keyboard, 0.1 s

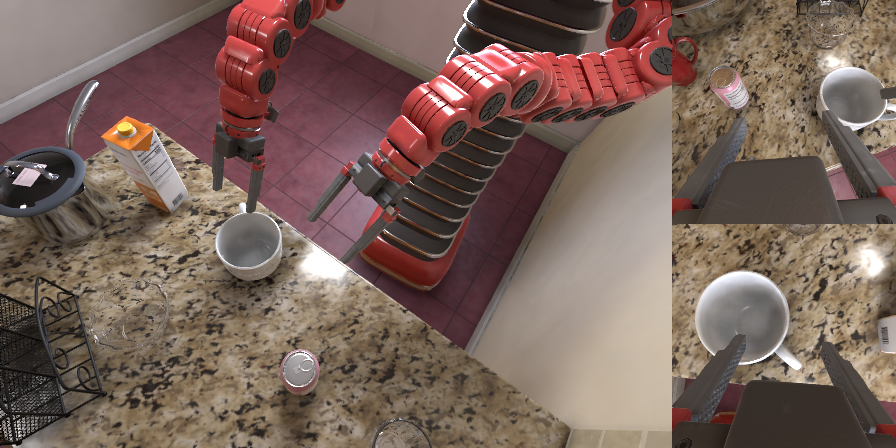R -165 549 383, -21 91 -37, -81 5 58, 80. L 22 476 260, -56 73 -40, -61 -4 79, 80. Camera 1623, 5 86 51, 100 -6 0

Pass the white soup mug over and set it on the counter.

-
